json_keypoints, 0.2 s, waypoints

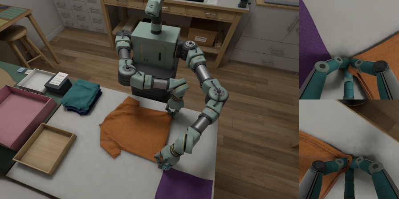R 367 221 19, 12 0 -99, 0 100 0, 0, tips 0 -10 145, 5 3 142, -5 4 143. L 671 220 21, 21 -34 -92, 0 -94 35, 0, tips 0 10 143, 6 -2 143, -4 -3 141. Base. Camera 886 226 863, -56 -17 -81, -29 96 0
{"right": {"points": [352.6, 220.5, 138.2, 367.3, 210.5, 19.1, 367.3, 230.5, 19.1], "thumb": [0.0, -10.5, 145.1], "index": [4.5, 3.2, 142.4], "middle": [-5.2, 3.8, 142.9]}, "left": {"points": [646.1, 260.4, 130.5, 671.4, 210.2, 24.0, 671.3, 228.9, 17.1], "thumb": [0.0, 10.0, 143.2], "index": [6.2, -2.1, 142.6], "middle": [-3.7, -3.1, 141.4]}, "base": [0.0, 0.0, 0.000]}

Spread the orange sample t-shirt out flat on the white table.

{"right": {"points": [352.5, 220.2, 136.7, 367.1, 204.4, 17.4, 367.2, 239.3, 17.9], "thumb": [0.0, 8.0, 133.6], "index": [-14.5, -8.3, 127.9], "middle": [14.3, -8.2, 127.4]}, "left": {"points": [646.5, 261.2, 129.5, 671.7, 202.9, 25.9, 671.6, 238.9, 12.7], "thumb": [0.0, -8.5, 131.7], "index": [-17.8, 9.9, 123.1], "middle": [16.3, 9.9, 123.9]}, "base": [0.0, 0.1, 0.000]}
